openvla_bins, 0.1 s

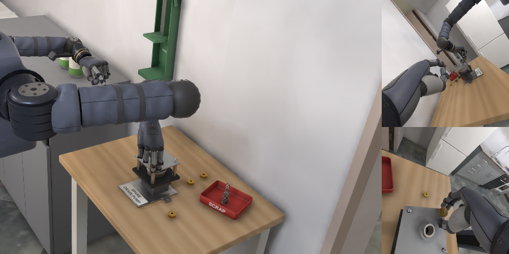R -112 114 1436, -13 86 50, 21 51 -83, 28, tips 15 25 124, 23 68 125, 7 69 126, -10 40 66, -21 39 60. L -321 -134 1674, 34 94 1, -59 21 78, 0, tips 32 -78 95, 29 -109 121, 6 -40 64, -10 -38 59, -22 -37 55. Camera 958, 12 -86 -50

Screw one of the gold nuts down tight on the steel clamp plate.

129 128 126 129 127 126 75 128 128 128 128 128 128 128 128 128 128 128 128 128 128 128 128 128 128 128 128 128 0 128 128 128 128 128 128 128 128 128 128 128 128 128 128 128
